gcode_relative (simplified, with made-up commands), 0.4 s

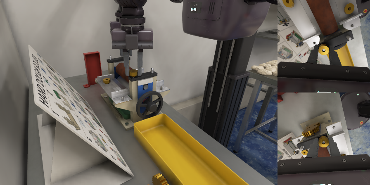R 404 -124 198, 0 0 -100, -96 28 0, 26. L 472 77 198, 0 0 -100, -86 51 0, 26. Base. Camera 696 526 391, -42 -78 -47, -88 48 -1

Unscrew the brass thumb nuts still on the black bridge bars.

T1 G91 G1 X0.0 Y0.0 Z0.0 A0.1 B-0.1 C41.4 S36.7
T2 G91 G1 X0.7 Y0.2 Z0.3 A0.0 B-0.1 C47.6 S17.9
